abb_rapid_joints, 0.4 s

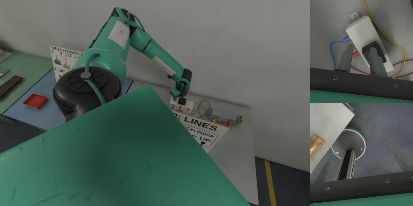R joints -24 132 34 114 -54 78 -139, 487 -309 596, 0 0 -100, 0 -100 0, 110. L joints 80 61 -122 100 -112 55 -40, 498 419 137, 3 11 -99, 100 0 3, 30. Torso joints 917. Base. Head 57 56. Camera 94 61 846, 30 47 -83, 84 -54 0
T_ROB_R: MoveAbsJ [-24.4,132.2,34.3,114.0,-54.0,77.6,-138.5], vmax, fine, tool0;
T_ROB_R: g_MoveTo 110.0;
T_ROB_L: MoveAbsJ [79.9,60.5,-121.8,100.2,-111.7,55.0,-39.5], vmax, fine, tool0;
T_ROB_L: g_MoveTo 30.2;
Set_torso [917.3];
Set_base [0.0,0.0,0.0];
Set_head [57.1,55.7];

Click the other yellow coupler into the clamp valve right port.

T_ROB_R: MoveAbsJ [-24.5,132.2,34.3,113.9,-54.0,77.6,-138.6], vmax, fine, tool0;
T_ROB_L: MoveAbsJ [74.4,68.0,-121.1,93.4,-110.1,51.2,-34.0], vmax, fine, tool0;
